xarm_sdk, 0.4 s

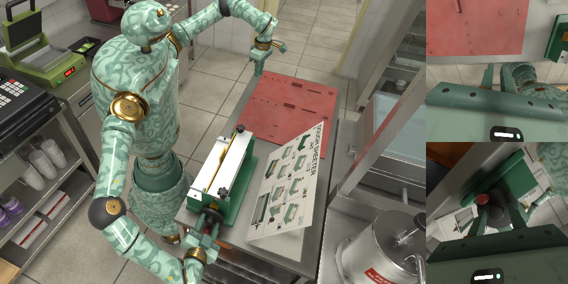R 384 -428 946, 11 97 -23, -88 20 43, 47. L 482 202 1137, 1 1 -100, -46 -89 -1, 16. Base. Camera 453 -793 1780, -11 65 -75, 98 18 1
right.set_servo_cartesian([384.4, -428.0, 946.3, 118.8, 60.8, -160.6])
right.set_gripper_position(361)
left.set_servo_cartesian([482.0, 201.8, 1136.9, -179.3, -0.6, -27.7])
left.set_gripper_position(120)
base.move(0.0, 0.0, 0.0)

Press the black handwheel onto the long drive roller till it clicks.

right.set_servo_cartesian([383.6, -432.1, 947.0, 118.5, 60.9, -160.4])
right.set_gripper_position(368)
left.set_servo_cartesian([481.8, 201.5, 1137.0, -179.3, -0.6, -27.7])
base.move(0.0, -0.2, 0.0)
